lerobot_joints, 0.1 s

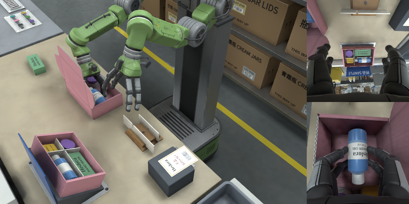R joints -11 -7 60 36 61 -92 33, 540 33 33, 11 58 -81, 99 -1 12, 40, tips 19 -28 146, 18 28 146, -18 28 146, -18 -28 146. L joints 9 -20 79 66 44 -124 -56, 561 270 223, 42 6 -90, 0 100 7, 126, tips 18 74 147, 18 -74 147, -18 -74 147, -18 74 147. Torso joints 732. Base. Camera 961 962 977, -44 -56 -70, -78 62 0
{"right_j1.pos": -11.2, "right_j2.pos": -7.1, "right_j3.pos": 59.9, "right_j4.pos": 36.3, "right_j5.pos": 61.1, "right_j6.pos": -91.5, "right_j7.pos": 32.6, "right_grip.pos": 32, "right_thumb_x.pos": 19.0, "right_thumb_y.pos": -28.3, "right_thumb_z.pos": 146.3, "right_index_x.pos": 18.4, "right_index_y.pos": 28.2, "right_index_z.pos": 146.4, "right_middle_x.pos": -18.4, "right_middle_y.pos": 28.0, "right_middle_z.pos": 146.3, "right_ring_x.pos": -18.4, "right_ring_y.pos": -28.3, "right_ring_z.pos": 146.4, "left_j1.pos": 8.6, "left_j2.pos": -19.5, "left_j3.pos": 78.7, "left_j4.pos": 66.3, "left_j5.pos": 43.6, "left_j6.pos": -124.4, "left_j7.pos": -56.1, "left_grip.pos": 100, "left_thumb_x.pos": 18.4, "left_thumb_y.pos": 74.0, "left_thumb_z.pos": 146.6, "left_index_x.pos": 18.4, "left_index_y.pos": -74.0, "left_index_z.pos": 146.6, "left_middle_x.pos": -18.4, "left_middle_y.pos": -74.0, "left_middle_z.pos": 146.6, "left_ring_x.pos": -18.4, "left_ring_y.pos": 74.1, "left_ring_z.pos": 146.5, "t1.pos": 731.7, "forward.pos": 0.0, "left.pos": 0.0, "turn_left.pos": 0.0}

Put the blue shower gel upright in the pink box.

{"right_j1.pos": -11.2, "right_j2.pos": -7.2, "right_j3.pos": 60.1, "right_j4.pos": 36.5, "right_j5.pos": 61.1, "right_j6.pos": -91.5, "right_j7.pos": 32.7, "right_grip.pos": 33, "right_thumb_x.pos": 19.0, "right_thumb_y.pos": -28.6, "right_thumb_z.pos": 146.1, "right_index_x.pos": 18.4, "right_index_y.pos": 28.5, "right_index_z.pos": 146.1, "right_middle_x.pos": -18.4, "right_middle_y.pos": 28.3, "right_middle_z.pos": 146.0, "right_ring_x.pos": -18.4, "right_ring_y.pos": -28.5, "right_ring_z.pos": 146.2, "left_j1.pos": 8.6, "left_j2.pos": -19.5, "left_j3.pos": 78.7, "left_j4.pos": 66.3, "left_j5.pos": 43.6, "left_j6.pos": -124.4, "left_j7.pos": -56.1, "left_grip.pos": 100, "left_thumb_x.pos": 18.4, "left_thumb_y.pos": 74.0, "left_thumb_z.pos": 146.6, "left_index_x.pos": 18.4, "left_index_y.pos": -74.1, "left_index_z.pos": 146.5, "left_middle_x.pos": -18.4, "left_middle_y.pos": -74.1, "left_middle_z.pos": 146.5, "left_ring_x.pos": -18.4, "left_ring_y.pos": 74.1, "left_ring_z.pos": 146.5, "t1.pos": 731.8, "forward.pos": 0.0, "left.pos": 0.0, "turn_left.pos": 0.0}
